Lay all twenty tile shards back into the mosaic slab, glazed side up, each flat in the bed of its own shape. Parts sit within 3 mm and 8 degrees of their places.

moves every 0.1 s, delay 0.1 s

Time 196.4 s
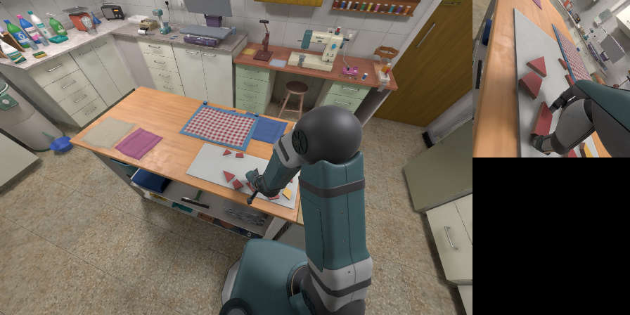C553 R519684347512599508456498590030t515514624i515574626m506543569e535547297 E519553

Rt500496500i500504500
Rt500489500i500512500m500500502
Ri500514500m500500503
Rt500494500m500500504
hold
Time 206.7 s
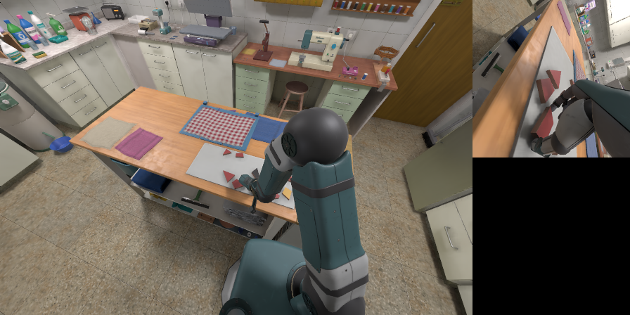C553 R516684347527592530427499568037t515509625i515580626m506543574e531548298 E519553

R500498500t500505500i500497500
R500490500t500505500m500500497
R500485500t500504500i500496500m500500497
R500489500t500504499i500496499
Rt500504499i500496499
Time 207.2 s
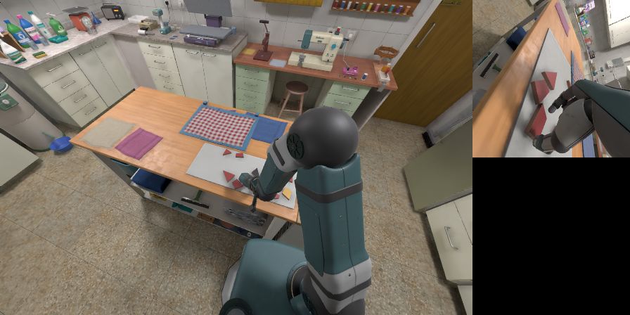C553 R515680347526592530427499568029t515515625i515576626m506543570e532545295 E519553

R500500500t500504500i500495500m500500505
Rt500504501
Ri500497500
Rt500504500i500495500
Rt500505500
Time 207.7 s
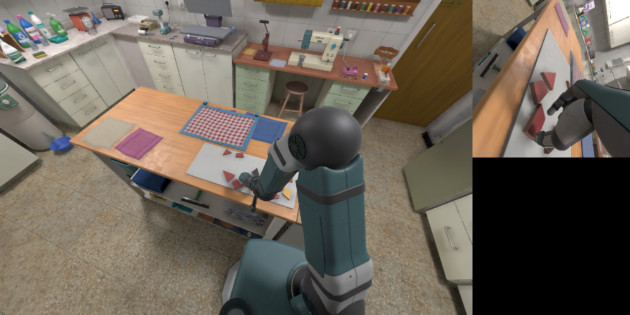C553 R515680347527592530427499568021t515521625i515570625m506543574e532545294 E519553

Rt500506500i500496500
Rt500505500i500495500
Rt500505500i500495500
Rt500505500i500495500
Rt500488500i500514500
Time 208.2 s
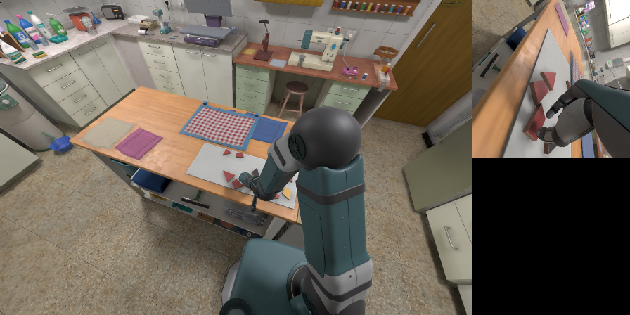C553 R516680347527592530427499568009t515529625i515563625m506543574e532545294 E519553

R500500500499502501500t500478500i500524500
R501500501498504502500
R501500501497505503500
R501500501497506504500
R501500501497507504500
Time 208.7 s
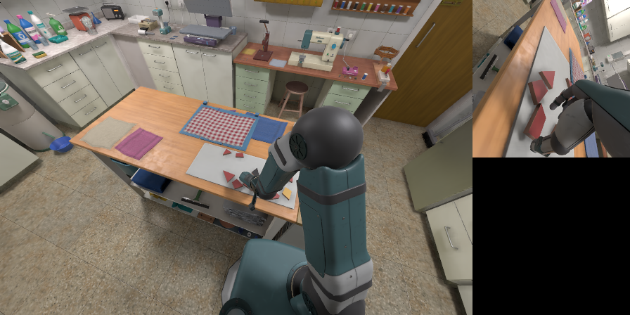C553 R516680347525594525431498572041t515508625i515585626m506543574e533545294 E519553

R502500501497506504500
R501500501498504503500
R500500500499502501500
hold
hold
